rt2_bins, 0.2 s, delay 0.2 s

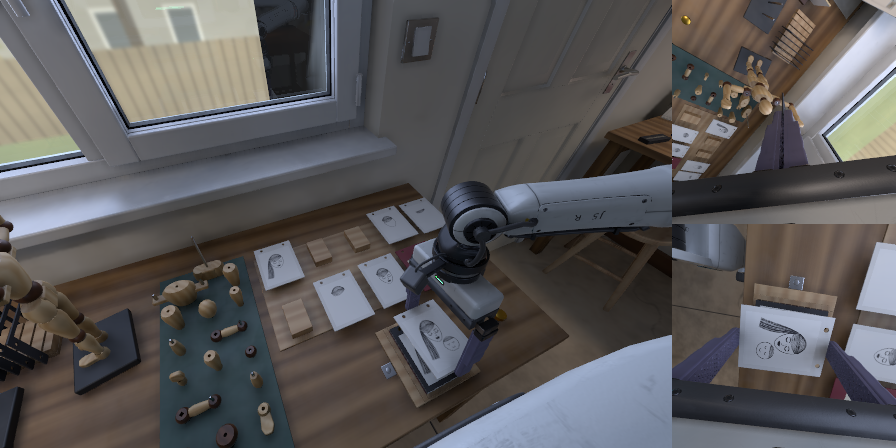R 279 -276 87, -12 0 -99, 99 2 -12, 123. L 468 367 476, 41 -7 -91, 63 75 22, 2. Base. Camera 145 -31 570, 66 -27 -70, -38 -92 0

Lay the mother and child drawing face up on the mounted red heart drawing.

0 128 128 128 128 128 128 17 118 91 123 135 113 85 255 128 128 128
